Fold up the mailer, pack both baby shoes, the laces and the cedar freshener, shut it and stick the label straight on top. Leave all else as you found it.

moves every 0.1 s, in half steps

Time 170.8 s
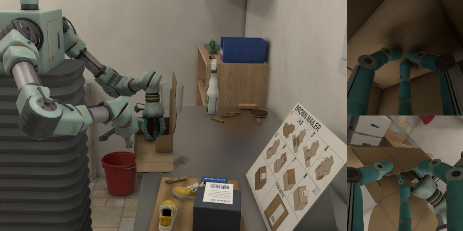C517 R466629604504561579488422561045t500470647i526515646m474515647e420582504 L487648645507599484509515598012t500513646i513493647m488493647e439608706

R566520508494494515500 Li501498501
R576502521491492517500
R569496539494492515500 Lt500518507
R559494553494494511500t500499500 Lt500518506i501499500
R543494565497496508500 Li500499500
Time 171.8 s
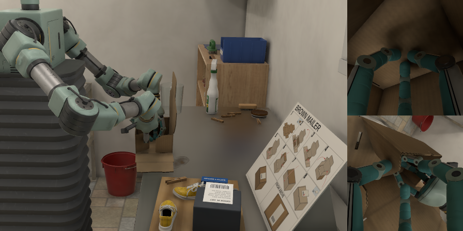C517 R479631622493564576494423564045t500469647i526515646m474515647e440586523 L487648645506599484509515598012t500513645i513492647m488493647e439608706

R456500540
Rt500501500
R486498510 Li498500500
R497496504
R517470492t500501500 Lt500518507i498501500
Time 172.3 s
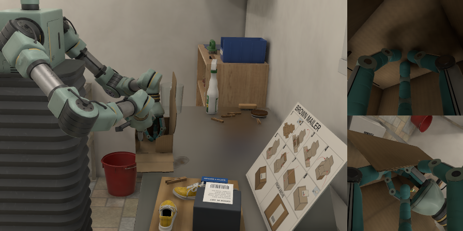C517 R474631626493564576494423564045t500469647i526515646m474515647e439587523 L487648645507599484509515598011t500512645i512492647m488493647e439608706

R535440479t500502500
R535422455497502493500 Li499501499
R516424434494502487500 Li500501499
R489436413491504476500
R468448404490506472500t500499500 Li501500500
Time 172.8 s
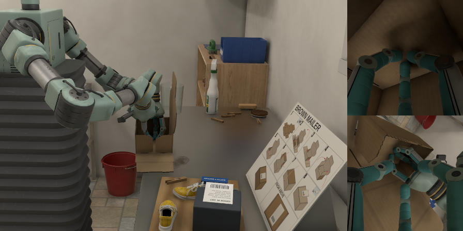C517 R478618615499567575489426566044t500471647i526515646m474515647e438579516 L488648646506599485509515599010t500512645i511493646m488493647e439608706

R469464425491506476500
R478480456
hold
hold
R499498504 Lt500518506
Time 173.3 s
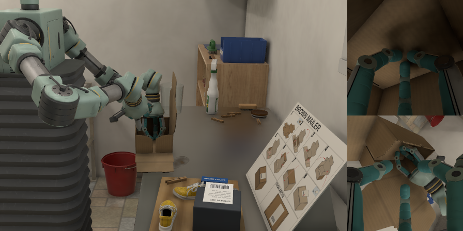C517 R475615607506568573484429568045t500470647i526515646m474515647e431574507 L487648645507599485509515599011t500512646i511493646m488493647e439608706

hold
R481506481498500498500t500492500i507504500m494504500
R442524441496504489500t500484500i514508500m486508500
R406544401491508480500t500477500i520511500m480512500
R385560376490512474500t500474500i523513500m477513500 Lt500519507
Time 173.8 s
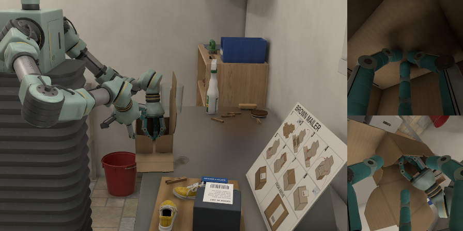C517 R467620597512570571482432571079t500451647i541524647m459524647e422573501 L488648646506599485509515599010t500512645i511493646m488493647e439608706

R393572387489512468500t500477500i522512500m479512500 Lt500520507
R423582420489512464500
R454590457490512460500e410520483
R475594480492514458500m497502499
R484598487492514456500
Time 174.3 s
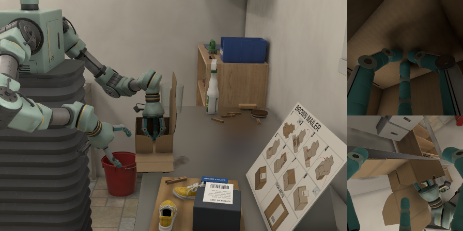C517 R455637583536568564473442577119t500433647i559534647m442534647e398571492 L487648645507599484509515598011t500513645i511493646m488493647e439608706

R486598488493514454500 Lt500518506
R485604490491514452500
R494618501490518448500
R506634515486524445500
R528638532484526447500
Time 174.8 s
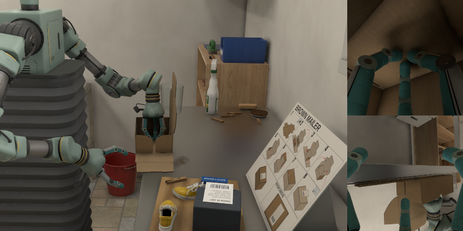C517 R456658583563554556464456582120t500432647i559534647m441534646e378594501 L487648645507599485509515599011t500512645i511493646m488493647e439608706

R546624541483524453500
R567584540487518468500 Lt500518507
R576542534
R565498522497504495500
R545470513500498502500
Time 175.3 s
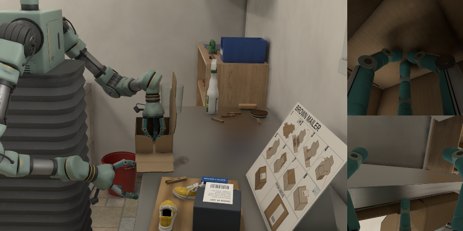C517 R467671589577544546466467588120t500432647i559534647m441534646e369617525 L488648646507599484509515598010t500512645i511493646m488493647e439608706

R523446507502490510500
R511430506503484519500
R505418505500486530500
R499412504494492542500m497500500
R499404510486500551500m495500500e614422438
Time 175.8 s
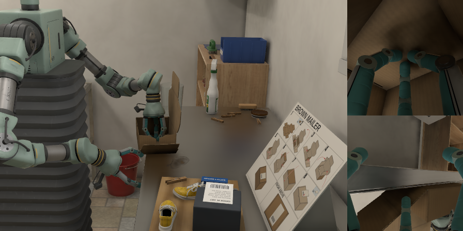C517 R470658590566556551466462586117t500432647i559534647m446533647e385606511 L488648646507599485509514599011t500513646i511493646m488493647e439608706

R498400516480506556500m493500499e620440467
R500398528476510555500m492501499e630464499
R505400535472510552500e642478525
R512404540471508544500m494503499
R518406543470506540500m497503499
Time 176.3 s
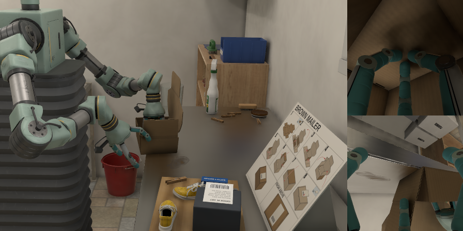C517 R472641594545582536484468593121t500432647i559534647m439533647e409599511 L488648646507599485509514599011t500513646i511493646m488493647e439608706

R524408542469502534500e670454566 Lt500516507
R528410543469502530500m499502499e670436570
R529422551472500526500m500502499 Lt500516506
R529440561476498525500m501502499
R528458571480498527500
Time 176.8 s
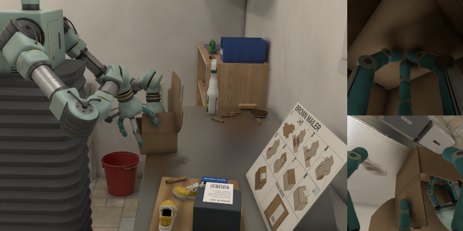C517 R477627603529594519490483598121t500432647i559534647m439533646e439589525 L488648646507599485509514599011t500513646i511493646m488493647e439608706

R528472573481498530500m501502500
R528488571481498534500 Lt500516506
R528502567480498538500m500505500
R528520559480498541500
R525530546484498542500m500505500 Lt500515505
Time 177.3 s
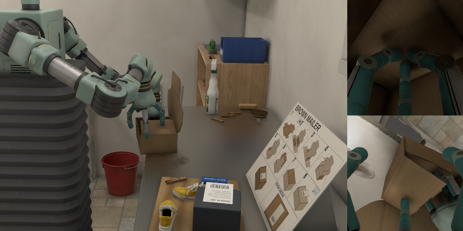C517 R481626614508599508492492599120t500432647i559534647m441533646e457579543 L488647646507599485509514599011t500513646i511493646m488493647e439608706

R518526529489498533500
hold
hold
hold
Rm499500500
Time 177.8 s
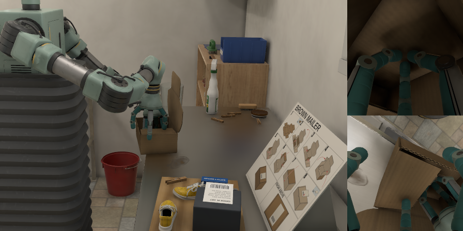C517 R483629618494600503492496600121t500432647i559534647m441537646e461578551 L488648646507599485509514599011t500512645i511493646m488493647e439608706

Rm500499500
R513498506498494502500t500508500i493496500m507494500
R539498510497484504500t500511500i490494500m510492500e509504536
R550506516498480502500t500510500i490494500m510492501
R542520514501484496500t500506500i490494500m511492501 Lt500515506
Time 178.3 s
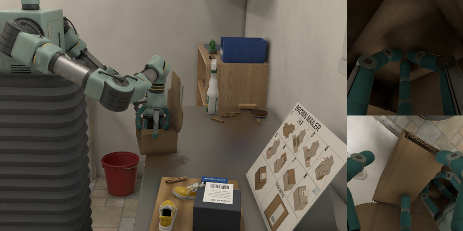C517 R487629619493600502486497599101t500442647i551529647m449530646e462578554 L488648646507599485509514599011t500513645i511493646m488493647e439608706

R525540512501492490500t500504500i490494500m511493500
R512554504502498486500t500504500i489494500m510494500
R505562497502500486500t500506500i489494500m510493500
R502562486502500486500t500508500i489494500m510493500
R503556482t500508500i490494500m510494500
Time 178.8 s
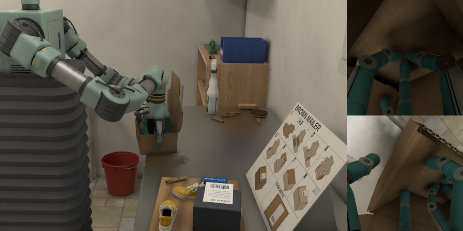C517 R491640619501600504482496598071t500451647i535521647m465520647e458586556 L488648646507599485509514599011t500513645i511493646m488493647e439608706

R503544480499500492500t500511500i490494500m509495500
R504530486t500512500i496497500m504498500
R503516492501500496500t500512500i496496500m504497500
Rt500503499i495496499m505497499
R502500500t500510496i483489494m517490494
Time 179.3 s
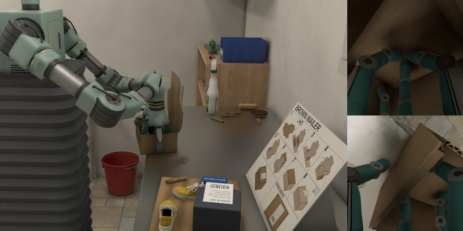C517 R492645617504600504482496598050t500465646i528517647m473516646e454591554 L488648646507599485509514599011t500513645i511493646m488493647e439608706

Rt500519493i472483487m527484487 Lt500514507
Rt500526490i468480481m531482482
Rt500497503i510503503m489504504
Rt500494503i521508507m479508507
Rt500493504i527510509m473511509 Lt500516506
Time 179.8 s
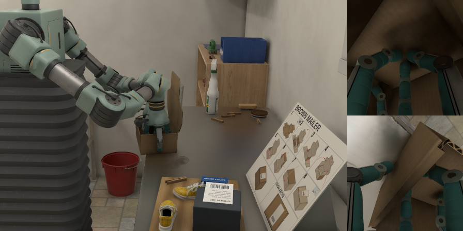C517 R492645617504600504482496598040t500470646i522515646m478515646e454591554 L488647646507599485509514599010t500512646i511493646m488493647e439608706

Rt500496502i521506505m479507504
Rt500500501i513502502m490502502 Lt500516505
Rt500502499m502498499
R498498500t500507499i497497499m507497498
R499496496498500502500t500507499i493496498m508497498
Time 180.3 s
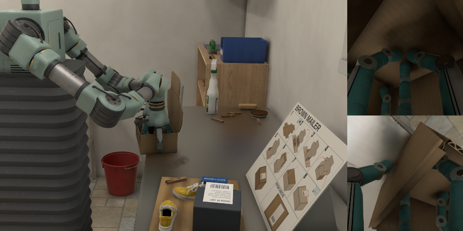C517 R492645617504600504482496598054t500472647i535519648m469518647e454591554 L488648646507599485509514599011t500512646i511493646m488493647e439608706

R499494492495500505500i492496498m506497499
R502494486493500507500t500505500i493497499
R502492486493500509500t500505500i494497499m504497500
R501492490t500505500i495497500m504497500
R501490492495500503500t500505500i495495500m504495500
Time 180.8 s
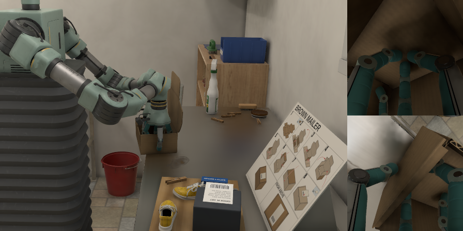C517 R492644616499600501482499598043t500479647i528519647m473519648e456589555 L488648646507599485509515599011t500512645i511493646m488493647e439608706

R501490494t500505500i496495499m505494499
R501488494t500501500i495494499m506494499
R501486494t500499500i494493499m506493499
R501486496m506493499
R501486496i495493499m506493499
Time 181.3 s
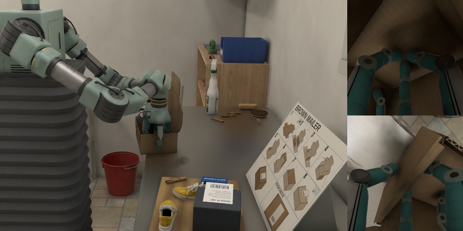C517 R492642616499600500482500598037t500480647i524517648m477517648e457587555 L488648646507599485509515599011t500512645i511493646m488493647e439608706

Ri494493499m506493499 Lt500516506
R501494494i494493499m506493499
R499502494i494493499m506493499e496508501
Ri493493498m507492498e495510503
Rm508492498
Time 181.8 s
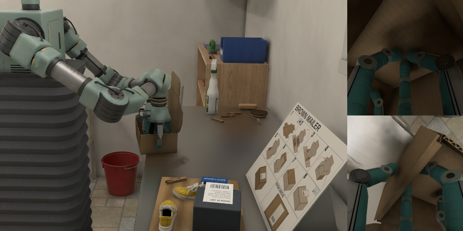C517 R492641616499600501482499598033t500479647i521516648m479516649e457587555 L488648646507599485509515599011t500512645i511493646m488493647e439608706

Ri493492498m508492498
hold
Ri493492498m508491497
Ri493492498m509491497
R501500492i492492498
R501496492m508491497
R501494492i492491497m508490497
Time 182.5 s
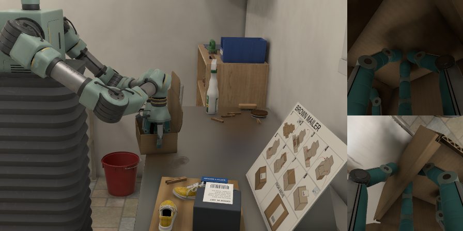C517 R492641616499600501482499598028t500479647i518515649m484514649e457587555 L488648646507599485509515599011t500512645i511493646m488493647e439608706

R501490492i491491497m508490497 Lt500517506
R501490492m508490497
Ri493491498m508490497
R501494492i493491498m508490497
Ri493491498m508490497
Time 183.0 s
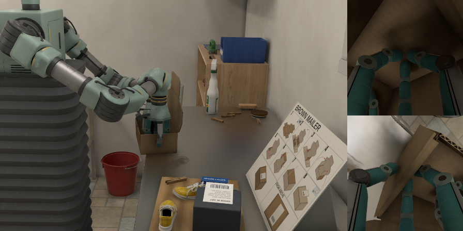C517 R492640616499600501482499598022t500478648i513513649m488512650e457587555 L488648646507599485509515599011t500512645i511493646m488493647e439608706

Ri492490497m509490497
Rt500502499i491490497
Rt500512495i484485489m517485489
R501500490t500522489i473479478m528479477 Lt500517507
Rt500529483i466475467m534474466
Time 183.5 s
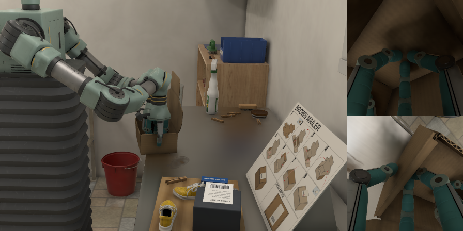C517 R492640616499600501482499598012t500480647i506509647m495509647e457586555 L488648646507599485509515599011t500512645i511493646m488493647e439608706

R501496490t500528484i470476471m530476470
R501490494
R500484498t500522487i472483475m529482474
R500480498
Lt500516506
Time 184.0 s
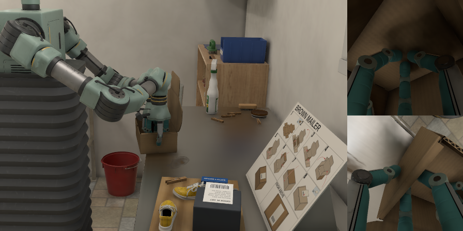C517 R492639615499600500482500598003t500485645i505504645m496504646e457586555 L488647646507599485509514599011t500512646i511493646m488493647e439608706

hold
hold
hold
L494482501
L495444503
L500404514500500498500
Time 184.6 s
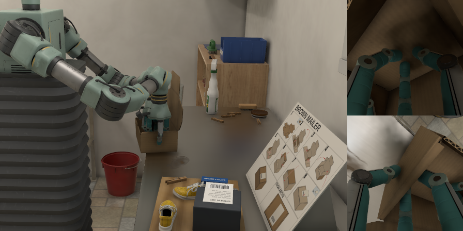C517 R493638615499600500482500598003t500484645i505504645m496504645e458585554 L488644646506599485509514599019t500525651i512493646m488493647e440606707

R500492498 L508372527499500494500t500503501e552426544
R504496501500504500500 L513358538499500492500t500490497e555412553
R512496500500508500500 L514362544499500492500t500487496e549410552
R524496500500514500500 L509398534t500490496e537430540
R535498499500518500500 L505442519e519460523
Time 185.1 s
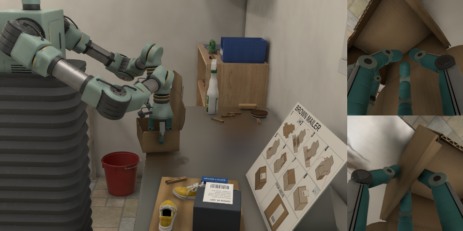C517 R494638615499600500485500599003t500484645i506503645m496504645e458584555 L490621653511598485509514599013t500516648i512493646m488493647e450591717

R539498498500522500500
R537498497500520498500
R529500498500516498500
R518502499500510498500 L496496499
R508502499
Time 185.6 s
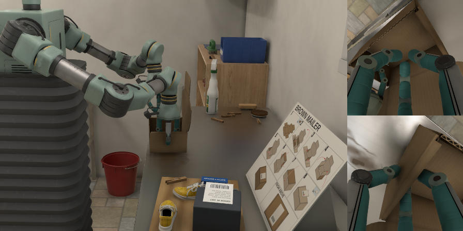C517 R502639615499600500498500600003t500484645i506503645m496504645e460583558 L491619654511598485509514599012t500514647i512493646m488493647e451588718

R502500500
hold
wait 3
R498498500
R498500498
hold
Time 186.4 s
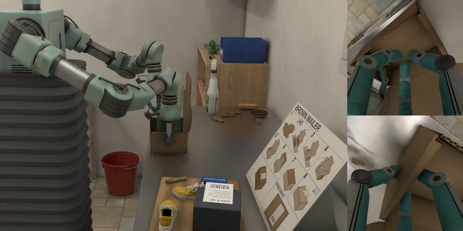C517 R502639615500600500498500600002t500484645i506503645m496504645e460584558 L490619654511598485509514599012t500514647i512493646m488493647e451588718

R496498497
R496496497500502500500
R496496499
hold
Rt500517490i477487482m522486481 L497494504500502500500t500504500i504498500m496498500
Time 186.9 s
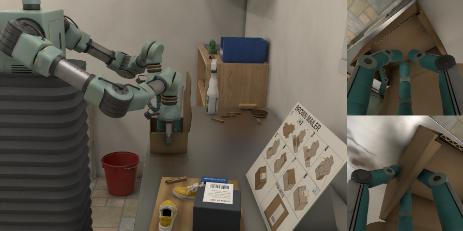C517 R502639615499600500499500600003t500484645i506503645m496504645e460584558 L490619654511598485509514599012t500514647i512493646m488493647e451588718

Rt500506497i492495495m508495495 L490478529502508498500t500512500i511494500m489494500
R498494500t500499500i501500500m499500500 L481458558506516499500t500516500i515492500m486492500
R498478500t500498500i502501500m498501500 L473442583509520497500
R498456502t500498500i502502500m497502500 L470434593510524499500m493496500e490438579
R498430500t500497499i503502499m497502499 L467432596510524499500e484438579
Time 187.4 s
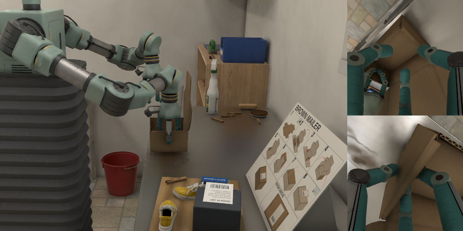C517 R502637615499600500499500600009t500481646i508505646m494505646e460582558 L487612664511599487518511598044t500530647i526485646m475485647e450581728

R499414496500498500500t500487500i514508500m482509500 L470434591510524499500
R498418484500494500500t500478501i521512501m474514500 L476450565508518499500
R500434470500490500500t500473501i527515501m471515501 L486470536506510501500
R502466460t500473501i527515501m474515501
R504496456t500483500m482510500
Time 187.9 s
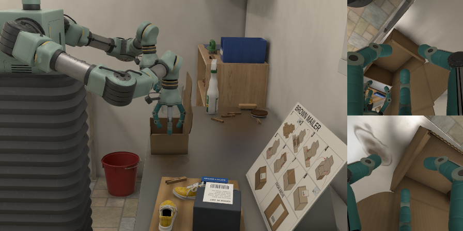C517 R503624611500600500495500600078t500448647i538522647m461523647e463573553 L483603676509599491529506595046t500531647i527485646m473484647e447572738

R503522464t500494500i512507500
R501536480t500501500e486534500
R499542492e486540510
R496540499
R496532499t500501500
